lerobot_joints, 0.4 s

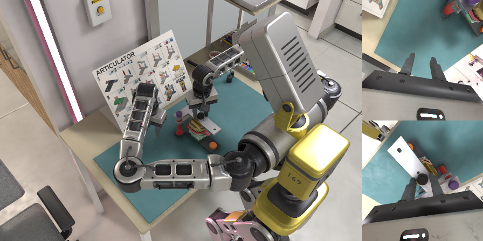R joints 95 9 -90 98 -85 91 -66, 373 37 159, 0 -1 -100, 42 91 -1, 35. L joints 90 54 -82 106 92 -97 -10, 432 237 166, 0 0 -100, -89 -46 0, 40. Torso joints 383. Base. Camera -203 657 1138, 48 -43 -77, -67 -74 -1
{"right_j1.pos": 95.2, "right_j2.pos": 9.0, "right_j3.pos": -89.6, "right_j4.pos": 97.6, "right_j5.pos": -84.8, "right_j6.pos": 90.9, "right_j7.pos": -66.3, "right_grip.pos": 32, "left_j1.pos": 89.6, "left_j2.pos": 53.9, "left_j3.pos": -82.2, "left_j4.pos": 106.1, "left_j5.pos": 91.9, "left_j6.pos": -97.2, "left_j7.pos": -10.4, "left_grip.pos": 36, "t1.pos": 382.7, "forward.pos": 0.0, "left.pos": 0.0, "turn_left.pos": 0.0}

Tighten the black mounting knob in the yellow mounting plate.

{"right_j1.pos": 93.7, "right_j2.pos": 9.2, "right_j3.pos": -88.1, "right_j4.pos": 97.7, "right_j5.pos": -86.0, "right_j6.pos": 92.1, "right_j7.pos": -118.4, "right_grip.pos": 32, "left_j1.pos": 89.6, "left_j2.pos": 53.9, "left_j3.pos": -82.2, "left_j4.pos": 106.1, "left_j5.pos": 91.9, "left_j6.pos": -97.2, "left_j7.pos": -10.4, "left_grip.pos": 36, "t1.pos": 382.7, "forward.pos": 0.0, "left.pos": 0.0, "turn_left.pos": 0.0}
